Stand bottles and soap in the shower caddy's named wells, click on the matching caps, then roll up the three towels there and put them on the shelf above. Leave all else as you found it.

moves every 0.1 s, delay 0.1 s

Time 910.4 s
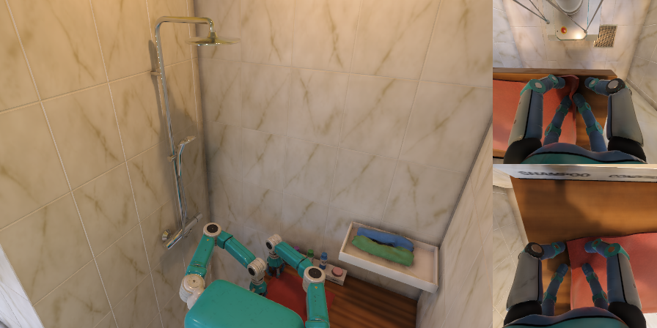C530 R545835541508600496527494404040t500472623i528500623m500525626r475500624e578780481 L518835500506600496404504472029t500529623i528500623m500486625r495500622e460771547

Rm500497500 Lm500507498
hold
Lm500507497
Rm500497500 Lm500508497
hold
Rm500496500
hold
Rm500496499
Rm500495499
hold
R500499500m500495499
R500498500m500495499
Rm500495499
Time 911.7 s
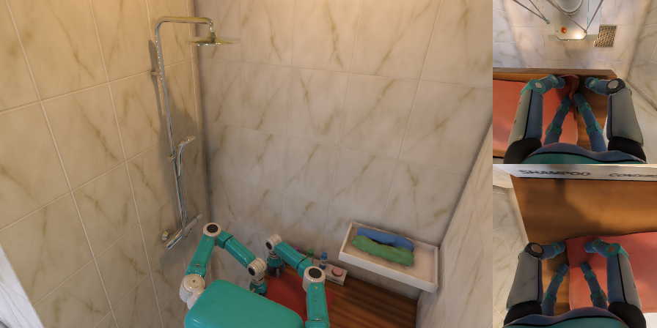C530 R545834541508600496527494404036t500472623i528500623m500521627r475500624e578780481 L518835500506600496404504472029t500529623i528500623m500487626r495500622e460771547

Rm500495499
Rm500495498
Rm500495498
Rm500495498
Rm500496498r504500499
Rm500496499r502500501
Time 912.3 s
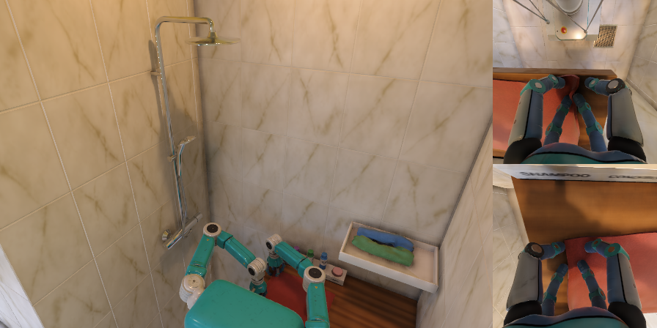C530 R545834541508600496527494404028t500472623i528500623m500513624r477500624e578780481 L518835500506600496404504472029t500529623i528500623m500487626r495500622e460771547

Rm500496499r502500500
Rr502500500
Rm500496499r502500501
Rm500496498r502500500
Rm500496498r503500500
Rm500496498r503500500
Rm500497499
Rr503500500
hold
Rm500499500r503500500
Rr503500500
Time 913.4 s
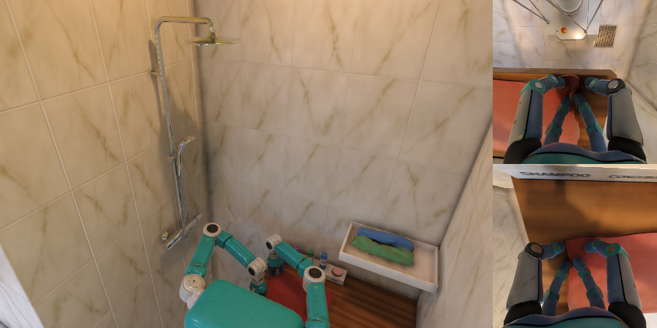C530 R545834541508600496527494404019t500472623i528500623m500504621r483500625e578780481 L518835500506600496404504472029t500529623i528500623m500487626r495500622e460771547

Rt500502500i498500500m500510502r495500499
R500498499500500501500t500498500i503500500m500527502r486500498
R500497499501500502500t500497500i503500500
R500495499502500503500
R499494500502500504500
R499495500
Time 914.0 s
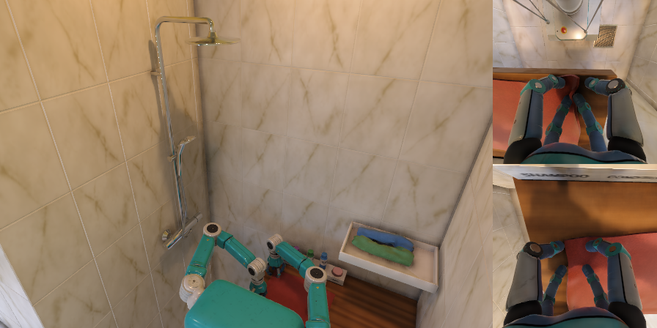C530 R545833541505600498527497404046t500469623i531500623m500529623r471500623e581780481 L518835500506600496404504472028t500529623i528500623m500487626r495500622e460771547

R500497500501500502500
hold
hold
R499498499
hold
hold
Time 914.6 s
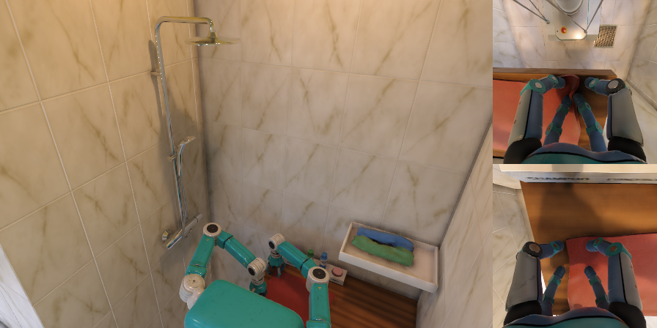C530 R545832541502600499527499404048t500469623i531500623m500531623r469500623e582780480 L518835500506600496404504472028t500529623i528500623m500487626r495500622e460771547

hold
R500500499
R500502499
R500505499
R500506499
R500505499
R500503499
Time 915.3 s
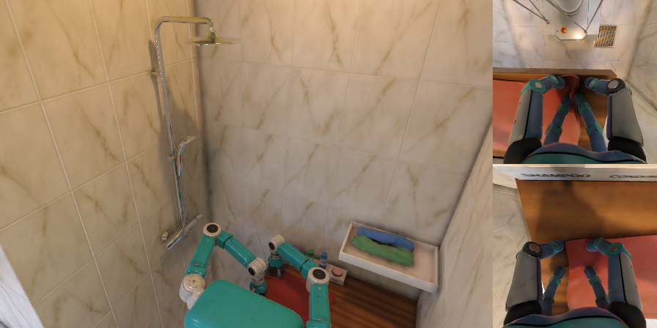C530 R545835541502600499527499404048t500469623i531500623m500531623r469500623e582781480 L518835500506600496404504472028t500529623i528500623m500487626r495500622e460771547

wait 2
Rm500498501r502500501
hold
Rr502500501 L500499500
Rm500498501r502500501
Rm500498501r502500501
Rr502500501
Rm500498501r502500501
R499501500501500501500r502500501
Rm500498501r502500501
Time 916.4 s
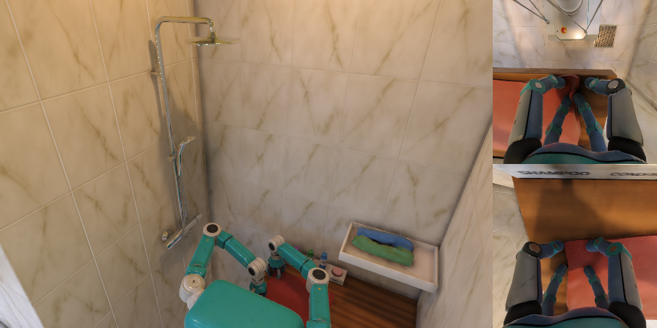C530 R545835541502600499528499404047t500469623i531500623m500529624r473500626e582781480 L518835500506600496404504472028t500529623i528500623m500487626r495500622e460771547

Rm500498501r502500501
Rr502500501
Rm500498500r503500500
Rm500498500r503500500
hold
Rm500498500
R500501500
Rm500498500r502500500
R500500500
Rm500498500
R500499500m500498500r502500500
hold
Rm500498500
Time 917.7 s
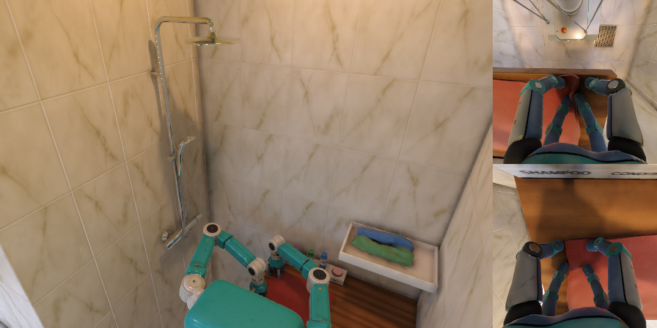C530 R545835541501600499528499404044t500469623i531500623m500526625r478500627e583781480 L518835500506600496404504472028t500529623i528500623m500487626r495500622e460771547

Rm500498500
hold
Rm500498500
hold
Rm500498500
R500499499
Rm500498500
Rm500498500
R499498500m500498500
hold
Rm500498500
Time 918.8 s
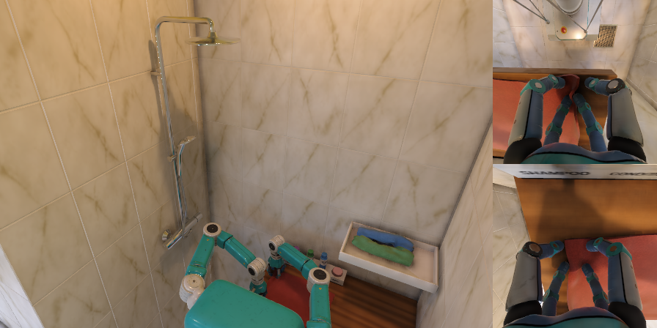C530 R545835541501600500527499404042t500469623i531500623m500525625r478500627e583781480 L518835500506600496404504472028t500529623i528500623m500487626r495500622e460771547

Rm500498500
hold
Rm500498500
Rm500497500
hold
R500498499
Rm500497500
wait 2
Rm500497500
R500500500
hold
Rm500497500
hold
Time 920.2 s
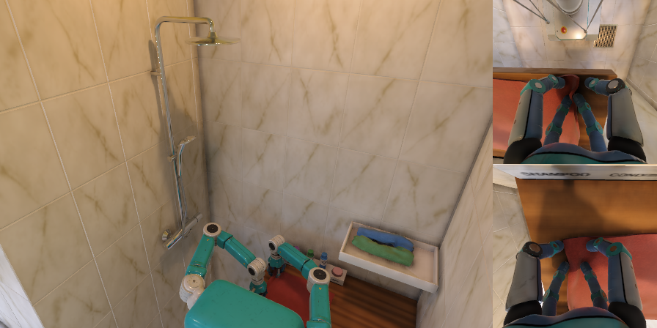C530 R545834541501600499528499404038t500469623i531500623m500521626r478500627e583781480 L518835500506600496404504472028t500529623i528500623m500487626r495500622e460771547

Rm500496499
Rm500496499r505500498
Rm500496499
Rm500496499r505500498
Rr504500499
Rm500496499
Rr503500500
Rm500496499r503500499
Rm500496499r504500499
Rr504500499
Rm500496499r504500499
Rm500496499r504500499
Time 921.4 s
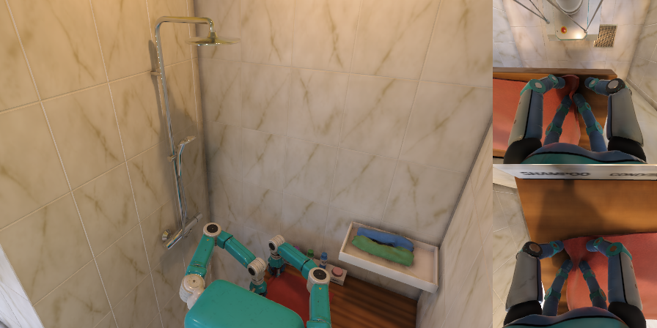C530 R545835541501600499528499404035t500469623i531500623m500518626r489500624e583781480 L518835500506600496404504472029t500529623i528500623m500487626r494500622e460771547

Rr504500499
Rm500496499r504500499
Rm500496499r504500498
R500497499r505500498 L500497499501500501500
R501495499501500501500m500495499 L501495498502500503500
R502492498502500503500 L502493497503500505500
R503491497502500504500m500495498 L503491496504500506500
